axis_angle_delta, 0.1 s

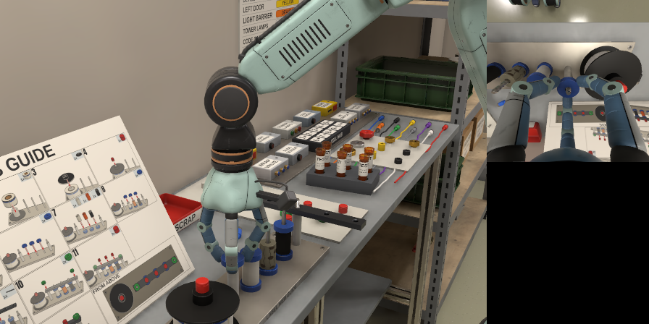R 364 204 95, -1 0 -100, 49 87 0, 29, tips 0 -22 146, 20 12 146, -20 11 146. Base. Camera -57 858 543, 49 -80 -35, -85 -52 0

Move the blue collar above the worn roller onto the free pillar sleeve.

position: 0.0 0.0 -0.7; rotation: 0.31 -0.88 0.35 0.1; gripper: 1.5; thumb: 0.0 1.3 -0.6; index: -1.6 -0.9 -0.8; middle: 1.7 -1.0 -0.8
base: 0.0 0.0 0.0
